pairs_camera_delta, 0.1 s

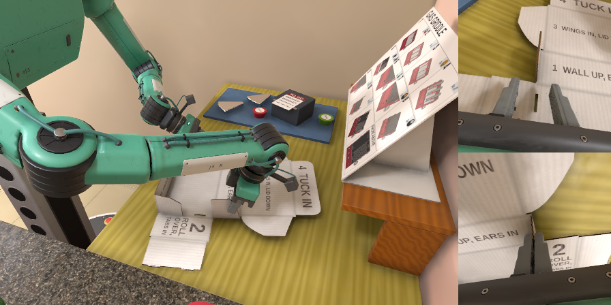R 10 135 754, -33 73 60, -10 61 -79, 2. L -50 -17 957, 81 52 27, -11 59 -80, 42. Base. Camera 617, 0 -79 -61

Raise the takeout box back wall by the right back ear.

R: position x=-10 y=-6 z=-5 rotation rx=-1.0 ry=+5.8 rz=-7.5 grip=-2 | L: position x=-1 y=+2 z=+2 rotation rx=+0.1 ry=+0.5 rz=-0.6 | base forward=+0 left=+0 turn_left=+0.0
